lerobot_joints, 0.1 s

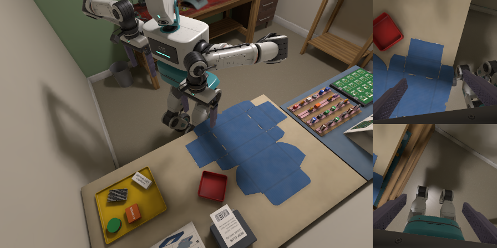R joints 133 9 -86 92 -47 98 -92, 304 27 284, 0 0 -100, 0 -100 0, 128. L joints -1 115 22 114 122 -97 32, 333 377 207, 0 0 -100, 0 -100 0, 128. Torso joints 275. Base. Camera 698 700 824, -40 -44 -80, -64 76 -10
{"right_j1.pos": 132.6, "right_j2.pos": 8.6, "right_j3.pos": -86.1, "right_j4.pos": 91.8, "right_j5.pos": -47.2, "right_j6.pos": 97.5, "right_j7.pos": -92.3, "right_grip.pos": 100, "left_j1.pos": -0.9, "left_j2.pos": 115.3, "left_j3.pos": 22.2, "left_j4.pos": 114.2, "left_j5.pos": 121.9, "left_j6.pos": -97.0, "left_j7.pos": 31.6, "left_grip.pos": 100, "t1.pos": 275.4, "forward.pos": 0.0, "left.pos": 0.0, "turn_left.pos": 0.0}

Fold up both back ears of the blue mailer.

{"right_j1.pos": 132.6, "right_j2.pos": 8.5, "right_j3.pos": -86.0, "right_j4.pos": 91.7, "right_j5.pos": -47.2, "right_j6.pos": 97.5, "right_j7.pos": -92.3, "right_grip.pos": 100, "left_j1.pos": -0.8, "left_j2.pos": 115.3, "left_j3.pos": 22.2, "left_j4.pos": 114.3, "left_j5.pos": 121.9, "left_j6.pos": -97.1, "left_j7.pos": 31.6, "left_grip.pos": 100, "t1.pos": 275.4, "forward.pos": 0.0, "left.pos": 0.0, "turn_left.pos": 6.4}
